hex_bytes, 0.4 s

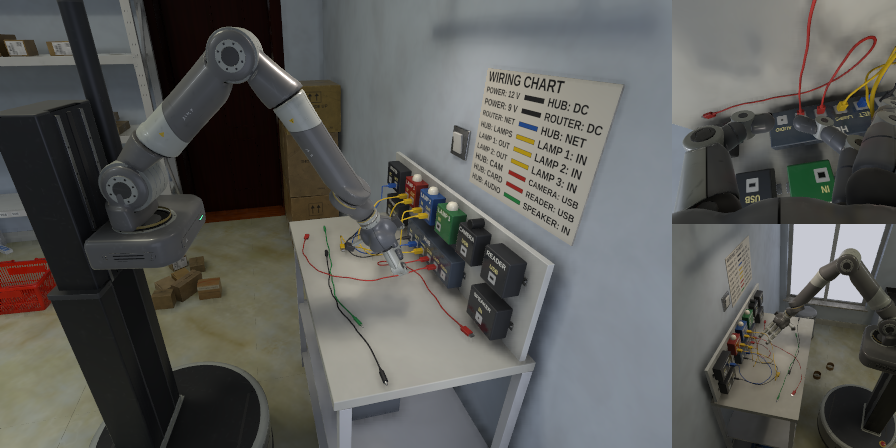R 185 573 891, 55 82 15, -2 -16 99, 23, tips 0 -24 158, 30 123 159, 0 22 160, -30 132 150. Camera 671, 0 45 89, 100 1 0

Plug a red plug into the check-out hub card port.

9A06066909D77ECACEDA08008008008008008008008008008007F181A
